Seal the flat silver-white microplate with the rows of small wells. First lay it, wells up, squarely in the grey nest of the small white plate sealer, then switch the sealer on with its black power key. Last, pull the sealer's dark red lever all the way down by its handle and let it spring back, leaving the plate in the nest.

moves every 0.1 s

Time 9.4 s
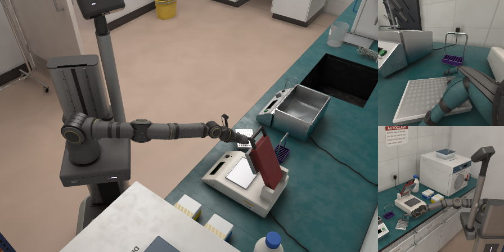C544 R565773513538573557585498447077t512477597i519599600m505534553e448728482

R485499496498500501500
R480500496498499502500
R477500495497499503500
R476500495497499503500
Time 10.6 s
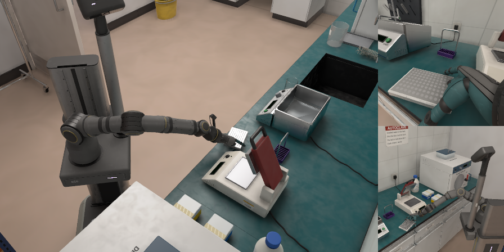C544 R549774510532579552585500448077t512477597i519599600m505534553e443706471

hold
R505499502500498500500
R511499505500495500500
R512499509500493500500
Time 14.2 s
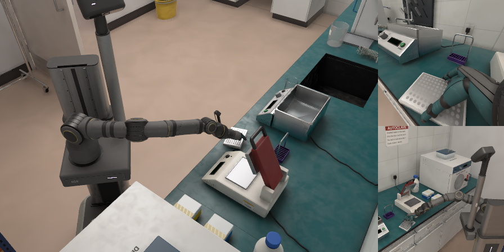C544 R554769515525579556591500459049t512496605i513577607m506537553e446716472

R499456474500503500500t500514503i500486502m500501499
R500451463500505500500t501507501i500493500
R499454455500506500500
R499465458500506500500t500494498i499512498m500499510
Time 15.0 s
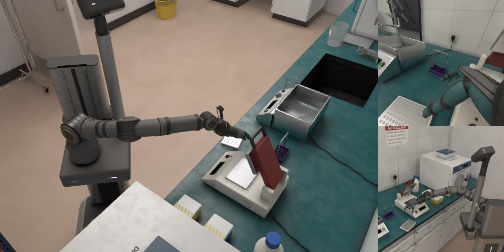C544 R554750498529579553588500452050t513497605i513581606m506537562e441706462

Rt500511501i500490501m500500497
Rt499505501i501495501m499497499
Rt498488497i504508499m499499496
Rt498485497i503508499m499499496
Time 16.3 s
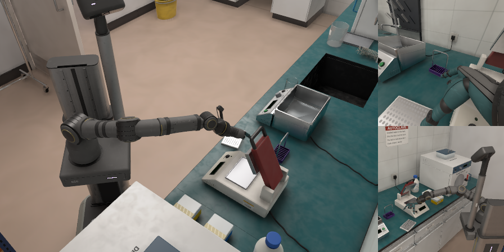C544 R554750498529579553588500452069t509480599i518589604m504534553e441706462

Ri500503498
Ri500504499
Rt501501501
Rt501500500
Ri500506498
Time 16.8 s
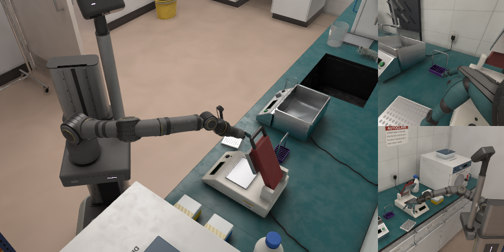C544 R554750498529579553588500452069t510482600i518592603m504534553e441706462

Rt500498499i501506497
hold
hold
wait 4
R498504505499500500500
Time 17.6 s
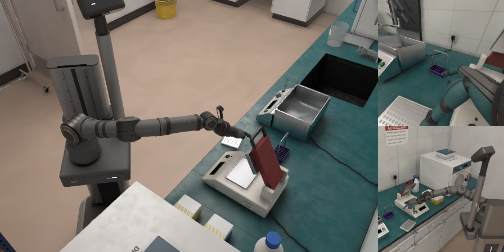C544 R554750498529579553588500452073t510480599i519595602m504534553e441706462

R497511512498499500500
R496520522497498501500
R495527529496497501500
R494531534495497502500
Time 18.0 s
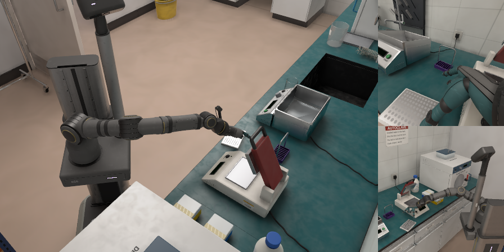C544 R553758506527582551589499454073t510480599i519596601m504534553e442707466

R494532535495497501500
R495531530496498501500
R496530522497499501500
R497526512
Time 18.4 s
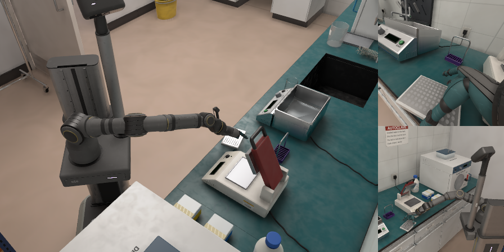C544 R552770516524585547590499456073t510480599i519596601m504534553e445711473

R498519505499500500500
R498511500
R499504499
hold
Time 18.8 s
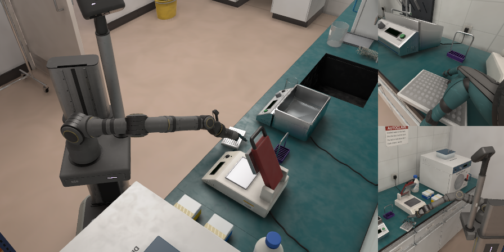C544 R552774517525585547590498456073t510480599i519596601m504534553e446713475

hold
hold
R499498499t503514506i494489504m501503509
hold
hold
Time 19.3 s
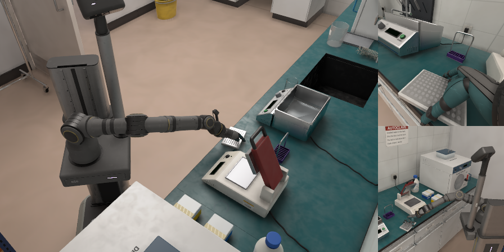C544 R552774517525585547590498456062t512488603i514589604m505536561e446713475

Rt501504501i498499500
Rt500507502i499494502m500500499
Rt500513503i500488503m500500497
Rt499516504i500485504
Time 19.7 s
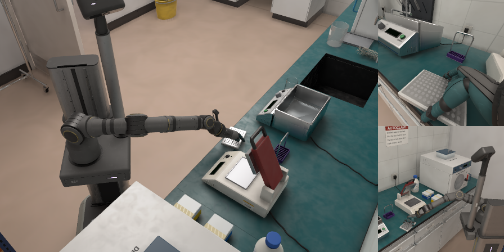C544 R552774517525585547590498456060t513489603i514587605m505537560e446713475

Rm500500497
Rt498518503i500484503m500500497
Rt498518504
Rm500500497
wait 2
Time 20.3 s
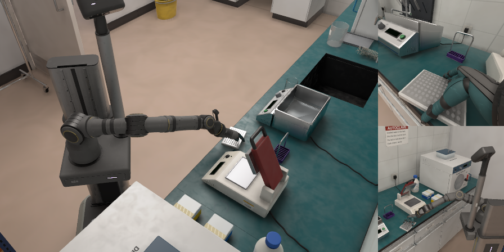C544 R551773517524585547590498456060t512489603i514587605m505537556e446713475

Rm500500498
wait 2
R501493497t497518503m500501498
R504485495
R507471490
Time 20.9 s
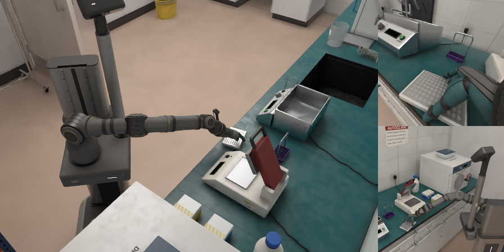C544 R552772516524585547590498456059t509491603i514587605m505538553e446713474

R509460486500501499500t501516503
R510454479500503500500
R510453472500504500500
R507458463500505500500
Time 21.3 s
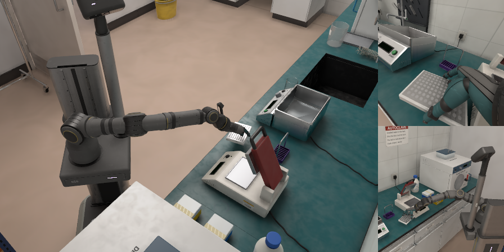C544 R556757510526585546589498454059t509491603i514587605m505538552e445710473

R504465454501506500500
R500476446500507500500
R497486442500507500500
R494493439500507500500
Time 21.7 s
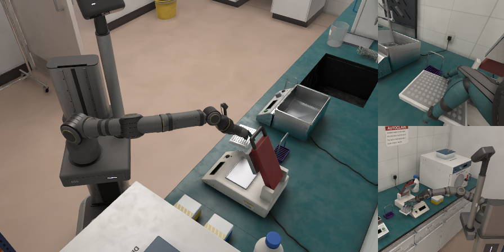C544 R557748492529585544585498447059t509491603i514587605m505538552e442707466

R493497439500507500500
R493500440500506500500
R494501441500505500500
R495502444500504501500
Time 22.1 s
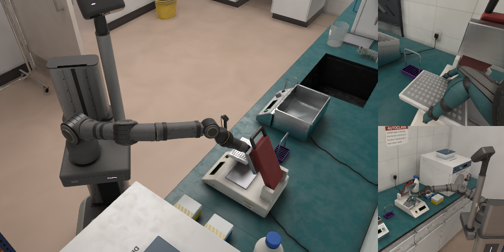C544 R555747470533585542580498441059t509491603i514587605m505538552e438706457

R495502447500503501500
R496502458t502516503
R497502468
R498501482
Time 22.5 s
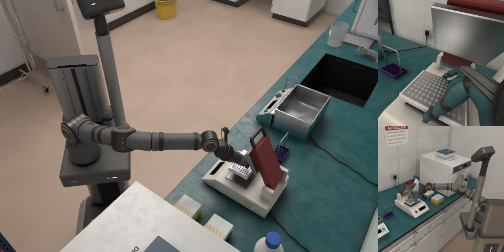C544 R553748454533585541579499439059t510491603i514587605m505538552e437709452

hold
hold
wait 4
R499498501
hold
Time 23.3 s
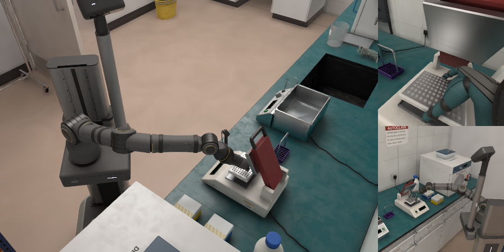C544 R553749452533585541579499439059t510491603i514587605m505538552e437710452

hold
hold
R499505498501501499500
R498510496
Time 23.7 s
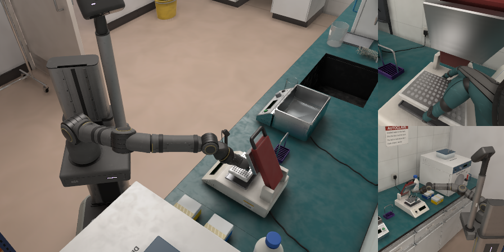C544 R553749453534585541579499438059t510491603i514587605m505538552e437710452

R498513496502501499500
R498512497501501500500
R498510498
R498508499
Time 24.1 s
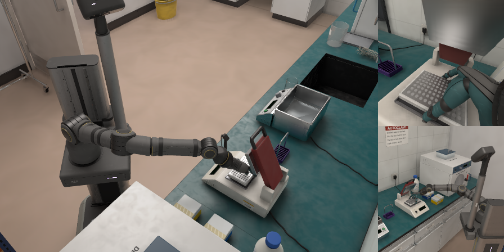C544 R553754452534584541578499437059t510491603i514587605m505538552e436711451

hold
hold
hold
Rt497494498i500501500
Rt497491496i501503499
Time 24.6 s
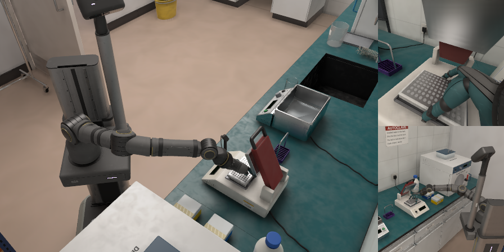C544 R553754452534584542578500437060t511490603i514587605m505538552e436712450

Ri502503499
Rt498492496i503503499
Rt499494497
Rt498496498i501503499
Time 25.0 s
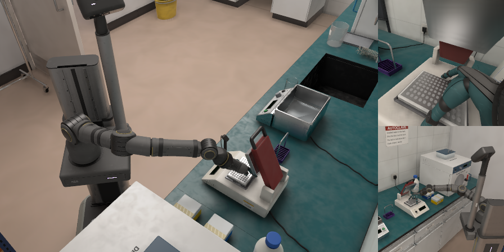C544 R553755452534584541578500437072t508479598i517589604m505538552e436712450

Rt500498500i500503499
Rt501500501i501503499
Ri501503499
Rt501497499i502503499
Ri502503499
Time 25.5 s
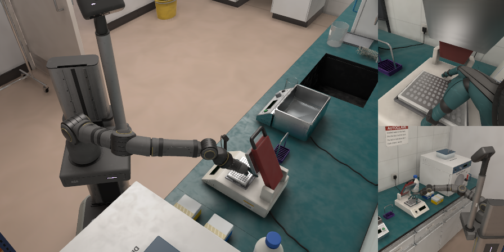C544 R553755452534584541578499437071t509482600i518593603m505538552e436712450

Ri501503498
Ri501503499
R499498499i500503498
R499491499
R499483501499500499500i500503498
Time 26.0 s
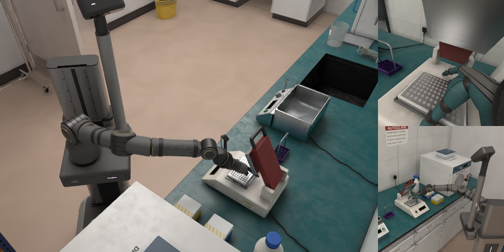C544 R553754452534584542578500437074t510480599i519596601m505538552e436712450

R497479507494501498500i501507497
R495482514488503497500i501507496e494468509
R492488519483504496500i501507496
R491494521480504496500i500506496
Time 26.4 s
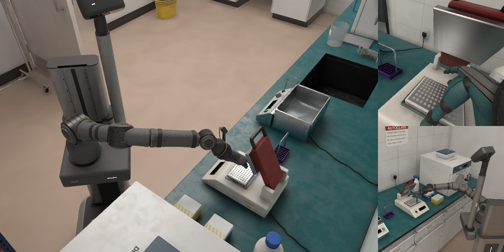C544 R552748456538588530576489436078t510480599i520603597m505538552e435702453

R490498522480504496500i500506496
R491499522480505495500
R491499522480505495500
R491498522479505495500
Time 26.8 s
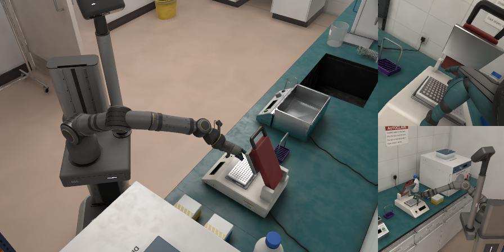C544 R549748463543590505571469437081t510480599i520609593m505538552e434692463

R491498523479504495500
R491499523479504495500
R491500523480505495500
R492500522480505495500
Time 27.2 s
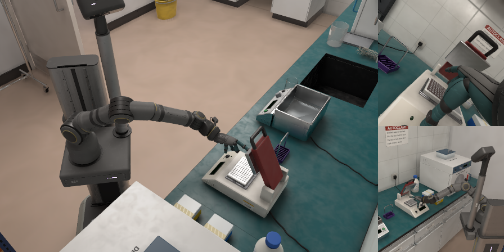C544 R547747470548585480566450444081t510480599i520609593m505538552e435690472

R495504519482504495500
R498509514484503496500
R502514505490502498500
R504515499
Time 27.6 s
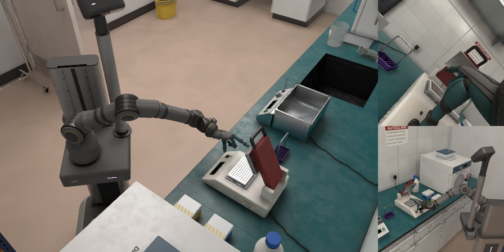C544 R546750475551577462561436453081t510480599i520609593m505538552e439694478

R505513495
R504510495
hold
Rt500501500
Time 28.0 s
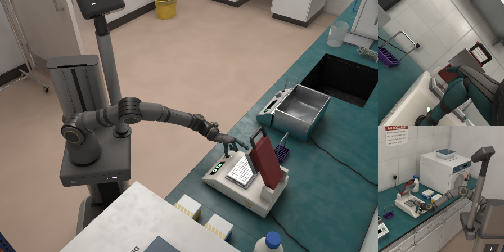C544 R548754474551577461561436453081t509480599i520609593m505538552e441697479

hold
Rt501501500
Rt502501500
R499499499t502500500
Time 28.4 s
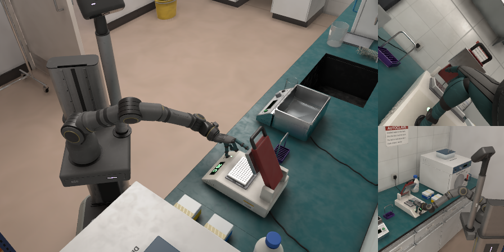C544 R548754474551577461561436453081t510480599i520609593m505538552e441697478

R498492500
R496483501
R494467499
R493454496499500499500t501500500
